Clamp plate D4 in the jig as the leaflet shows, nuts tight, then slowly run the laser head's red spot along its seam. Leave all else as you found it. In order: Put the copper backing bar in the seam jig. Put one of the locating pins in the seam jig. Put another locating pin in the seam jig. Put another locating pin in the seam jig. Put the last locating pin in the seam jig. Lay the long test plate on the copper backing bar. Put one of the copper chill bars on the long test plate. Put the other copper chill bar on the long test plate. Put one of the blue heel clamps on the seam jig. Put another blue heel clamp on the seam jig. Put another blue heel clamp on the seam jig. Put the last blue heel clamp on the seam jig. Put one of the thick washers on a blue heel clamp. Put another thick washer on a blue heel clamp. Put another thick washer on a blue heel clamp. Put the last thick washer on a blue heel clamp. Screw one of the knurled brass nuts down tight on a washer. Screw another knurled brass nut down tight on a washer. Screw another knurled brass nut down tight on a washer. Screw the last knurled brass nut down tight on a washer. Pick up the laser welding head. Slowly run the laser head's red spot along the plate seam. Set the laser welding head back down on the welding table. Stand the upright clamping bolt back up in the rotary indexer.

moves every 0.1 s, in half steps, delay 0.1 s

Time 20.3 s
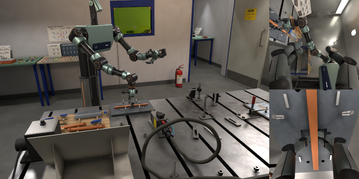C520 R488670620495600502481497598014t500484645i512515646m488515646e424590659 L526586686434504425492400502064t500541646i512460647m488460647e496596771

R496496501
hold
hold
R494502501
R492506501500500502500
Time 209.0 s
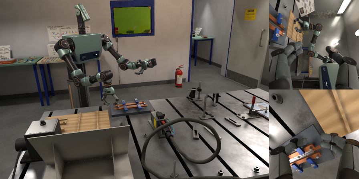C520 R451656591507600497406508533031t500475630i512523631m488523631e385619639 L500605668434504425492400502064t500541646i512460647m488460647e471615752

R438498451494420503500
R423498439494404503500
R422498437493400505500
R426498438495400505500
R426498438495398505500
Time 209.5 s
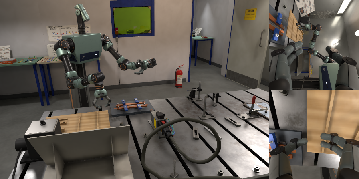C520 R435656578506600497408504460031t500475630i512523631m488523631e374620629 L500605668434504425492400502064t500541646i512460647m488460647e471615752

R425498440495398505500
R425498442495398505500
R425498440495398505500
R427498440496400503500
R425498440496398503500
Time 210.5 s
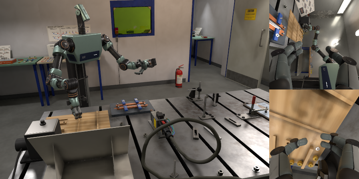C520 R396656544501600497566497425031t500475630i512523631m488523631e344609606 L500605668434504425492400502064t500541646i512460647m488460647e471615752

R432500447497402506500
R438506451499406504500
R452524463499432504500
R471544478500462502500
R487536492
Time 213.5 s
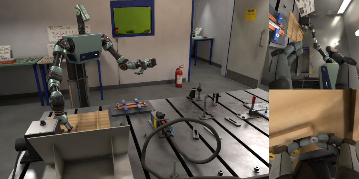C520 R378677527499600496600501494016t500482629i512516630m488515631e348602601 L500605668434504425492400502064t500541646i512460647m488460647e471615752

Rt500498500i500496501m500500499
Rt500498500i500495501
Ri500495500m500501499
Rt500502500i500501500m500499500
Rt500504499i500500499m500497500
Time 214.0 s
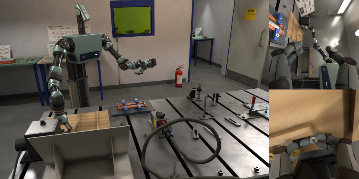C520 R378676527499600496600500494014t500481630i512510631m488514630e348602601 L500605668434504425492400502064t500541646i512460647m488460647e471615752

Rt500505498i500500499m500497499
Ri500498499m500496499
hold
hold
R498470502m500496498
R499438504500498500500
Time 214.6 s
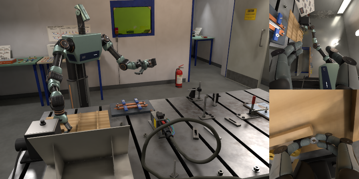C520 R378676527499600496600501494013t500483629i512511630m488514631e348602601 L500605668434504425492400502064t500541646i512460647m488460647e471615752

R505410509500492500500
R515400520500486500500
R547424543500484502500
R578460563500484502500
R599488576500484502500
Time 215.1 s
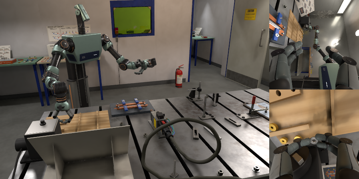C520 R385656533499600495600502504012t500483629i512510630m488514631e341602601 L500605668434504425492400502064t500541646i512460647m488460647e471615752

R601496576500484502500
R601498578502484502500
R599498578502484502500
R599498578500484502500
R601498578500484502500
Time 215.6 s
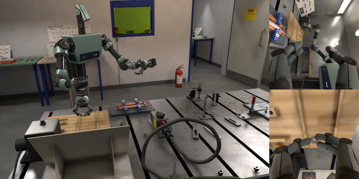C520 R409656551497600495598504517012t500483630i512510630m488514631e356612610 L500605667434504425492400502064t500541646i512460647m488460647e471615752

R601498578500484502500
R599498576500484502500
R599498576500484500500
R597498575500486502500
R597500575500486502500
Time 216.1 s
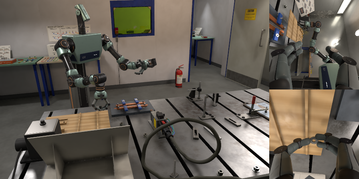C520 R438656573496600494594505533012t500483630i512510630m488514631e378616625 L500605668434504425492400502064t500541646i512460647m488460647e471615752

R599500576500484502500
R599498576500484500500
R595498575500484500500
R593500575500484502500
R590506570500486502500
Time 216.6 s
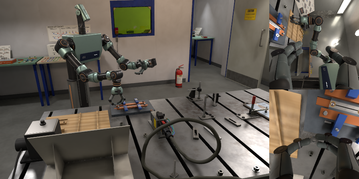C520 R462656591495600494589507545012t500483629i512510630m488514631e399609638 L500605668434504425492400502064t500541646i512460647m488460647e471615752

R566526551500490500500
R533542527500494500500
R509532509
hold
hold
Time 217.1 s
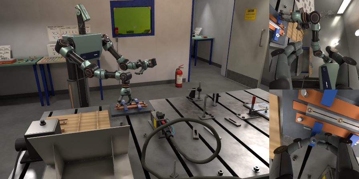C520 R477663603494600493585509552012t500483629i512510630m488514631e409600642 L500605668434504425492400502064t500541646i512460647m488460647e471615752

R496498501500500498500
Ri500499500m500496497
hold
hold
hold
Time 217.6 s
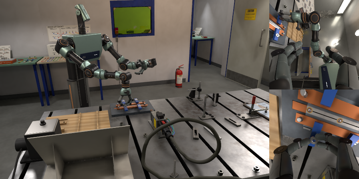C520 R477663603494600493585508552012t500483630i512510630m488513630e409601642 L500605668434504425492400502064t500541646i512460647m488460647e471615752

R496496499
R494496499
hold
R496498499
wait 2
R498498498502500500500
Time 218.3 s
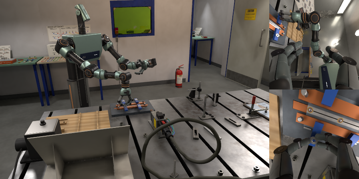C520 R477663602494600494585508552012t500482630i512510630m488513630e408601642 L500605668434504425492400502064t500541646i512460647m488460647e471615752

R499500496
R499502496502500500500
R498504500
R498502500
R496502501
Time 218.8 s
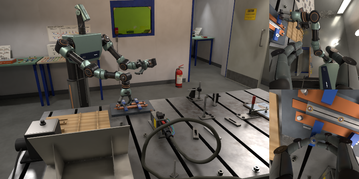C520 R477664602494600495585508552012t500482630i512510630m488513629e409599641 L500605668434504425492400502064t500541646i512460647m488460647e471615752

R496504501
R496508501
R496510499
R496514499m500497499
hold
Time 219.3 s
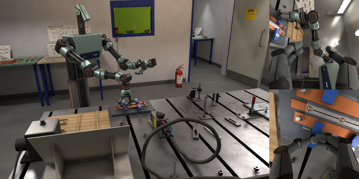C520 R477666602494600495585508552012t500482630i512510630m488513629e409599640 L500605668434504425492400502064t500541646i512460647m488460647e471615752

hold
hold
Rm500498500
Rt500501500m500499500
Rt500499500i500501500m500501500
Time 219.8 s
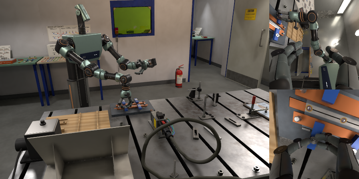C520 R477667602494600495585508552012t500483630i512510630m488513630e409598640 L500605668434504425492400502064t500541646i512460647m488460647e471615752

R498494502t500497500i500502500m500502500
R498476502t500496500i500504500m500504500
R496454501t500495500i500505500m500505500
R496446501t500498500i500508500
R496446501m500503500
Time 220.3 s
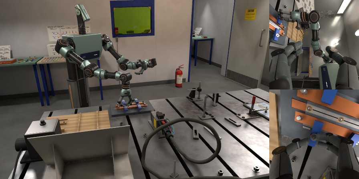C520 R477663602494600495585508552019t500479630i512513630m488517630e409599641 L500605668434504425492400502064t500541646i512460647m488460647e471615752

R496466499
R496486499t500501500
hold
hold
Rm500501500
Rt500494506i500506506m500507506
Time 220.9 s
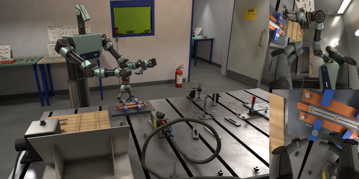C520 R477656602494600495585508552024t500479630i512520631m488520630e409599641 L500605668434504425492400502064t500541646i512460647m488460647e471615752

Rt500480514i500523515m500523515
Rt500459517i500542517m500542517
Rt500455510i500547510m500546510
Rt500469503i500533502
Rt500482498i500517498
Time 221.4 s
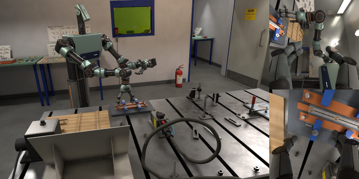C520 R477656602494600495585508552097t500443648i512557649m488557648e409599641 L500605668434504425492400502064t500541646i512460647m488460647e471615752

Rm500506499
Rt500495499
R490498497t500504500i500496500m500496500
R456498480t500512500i500488500m500488500
R416498461500502498500
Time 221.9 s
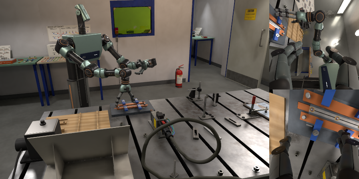C520 R476656601494600495585508552126t500428646i512571647m488571647e409600641 L500605668434504425492400502064t500541646i512460647m488460647e471615752

R394498450t500510499i500490499m500490499
R386498445502502498500t500507499i500490499m500489499
R386500445t500506500i500489500m500489500
R388500447502502500500t500505500i500488500m500488500
R390498447502502500500t500506500i500488500m500487500
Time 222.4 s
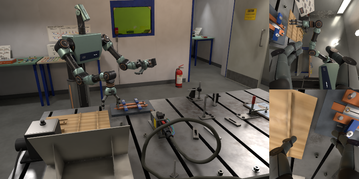C520 R448656587496600496586506551094t500442646i512554647m488553646e390615637 L500605668434504425492400502064t500541646i512460647m488460647e471615752

R388498445t500507500i500488500m500488500
R388498447502502498500t500508500i500488500m500488500
R386498447502504498500t500509500i500488500m500488500
R386498445t500509500i500488500m500488500
R388498445t500509500i500489500m500490500
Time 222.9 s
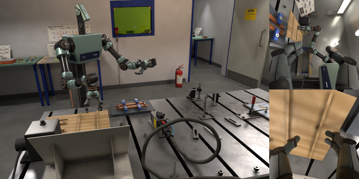C520 R421655574497600497587504549069t500452646i512538647m488537647e364620624 L500605668434504425492400502064t500541646i512460647m488460647e471615752

R388498447502502498500t500509500i500495500m500495500
R390498447t500511500i500496500m500496500
R388498447500502498500t500512500m500498500
R388498447500504498500t500502500i500496500m500497500
R390498449t500503499i500494499m500495499
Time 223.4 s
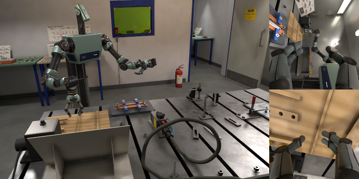C520 R389656557498600498588503547043t500468646i512528647m488527647e333610610 L500605667434504425492400502064t500541646i512460647m488460647e471615752

R388498447502502498500t500502500i500499500m500499500
R390498447t500506499i500498499m500498499
R388496447500502498500t500503500i500502500m500502500
R386496449t500502500i500502500
R391500451500502500500
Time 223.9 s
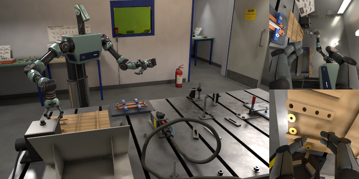C520 R359656542500600499589501546036t500472645i512525646m488525646e310589603 L500605667434504425492400502064t500541646i512460647m488460647e471615752

R412514460502502500500
R441528474
R469522488
R490506499
hold
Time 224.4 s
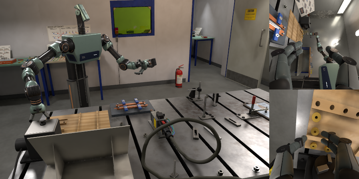C520 R343660533500600501589500545037t500472645i512527646m488526646e307583602 L500605667434504425492400502064t500541646i512460647m488460647e471615752

hold
hold
hold
R501496504
hold
R501496504
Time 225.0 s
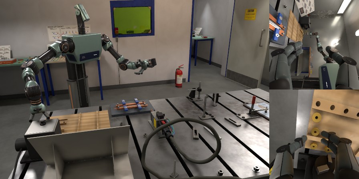C520 R343660534500600501589500545037t500472645i512527646m488526646e307583602 L500605667434504425492400502064t500541646i512460647m488460647e471615752

hold
hold
hold
R497522508498502498500
R494544511
R497550510
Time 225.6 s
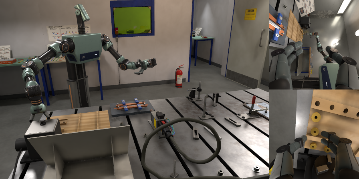C520 R343662534500600500590500544037t500472645i512527646m488526646e307584603 L500605667434504425492400502064t500541646i512460647m488460647e471615752

R499544504
R500526502
R499506504
R499498504
hold
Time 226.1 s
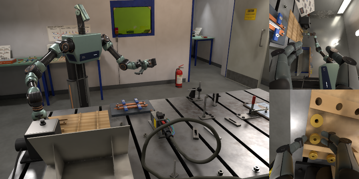C520 R343672535500600500590500544037t500472645i512527646m488526646e310591605 L500605667434504425492400502064t500541646i512460647m488460647e471615752

Rt500504500i500497500m500497500
Ri500496500
Rt500505500m500496500
Rt500504500i500496500m500496500
Rt500504500i500496500
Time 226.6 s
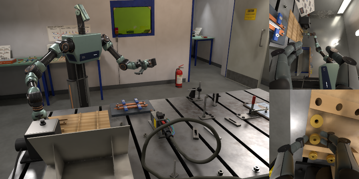C520 R343672535500600500590500544032t500475645i512524646m488524646e310591605 L500605667434504425492400502064t500541646i512460647m488460647e471615752

Rt500504500i500496500m500496500
Rt500504500i500496500
Rt500499500i500496500m500501500
Ri500496500
Ri500496500m500501500
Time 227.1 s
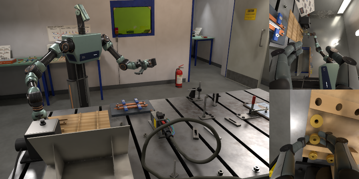C520 R343672535500600500590500544024t500479646i512519646m488522646e310591605 L500605667434504425492400502064t500541646i512460647m488460647e471615752

Rt500505499i500498500m500497500
Rt500511497i500495498m500493498
Rt500511496i500494497m500492498
Rt500510497i500493497m500492498
Rt500512496i500492497m500490497
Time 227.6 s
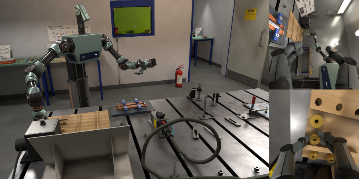C520 R342672535500600500590500544021t500481645i512516646m488521646e310591605 L500605667434504425492400502064t500541646i512460647m488460647e471615752

Rt500513495i500490496m500488496
hold
R500492502t500514495m500487496
R500466502500498500500i500490497
R502438502500494500500
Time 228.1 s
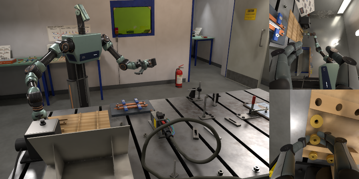C520 R343671535500600500590500544020t500481645i512516645m488521646e310591605 L500605667434504425492400502064t500541646i512460647m488460647e471615752

R519424513498478500500
R543424526500462500500t500517493i500488496m500485495
R575450542500456500500t500515494i500490496m500487496
R600480552500458500500t500517493i500488496m500485495
R611496557500458500500t500519492i500487495m500483494
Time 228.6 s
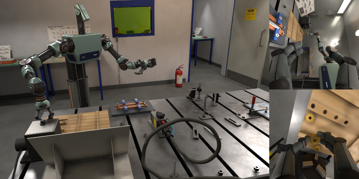C520 R352656539500600499577500564019t500482645i512515646m488521646e305579602 L500605668434504425492400502064t500541646i512460647m488460647e471615752

R614496555500458500500i500486495
R610496555500458500500
R609498557500458500500
R611498557500458500500
R611496557500458500500
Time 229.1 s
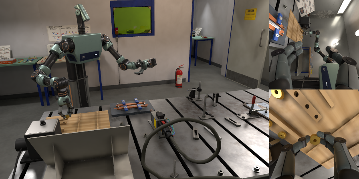C520 R382656554500600499546500589019t500482645i512515646m488521646e321603607 L500605667434504425492400502064t500541646i512460647m488460647e471615752

R611498557500458500500
R611498557500458500500
R611498557500458500500
R613496557500458500500
R610498555500460500500
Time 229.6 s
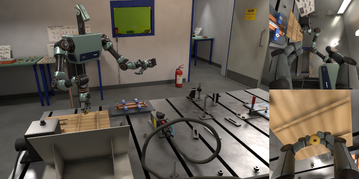C520 R412656569500600500509500600019t500482645i512515646m488521646e352618618 L500605667434504425492400502064t500541646i512460647m488460647e471615752

R610498555500458500500
R609498557498458500500
R610496555498458500500
R610496555500458498500
R612498555500458498500
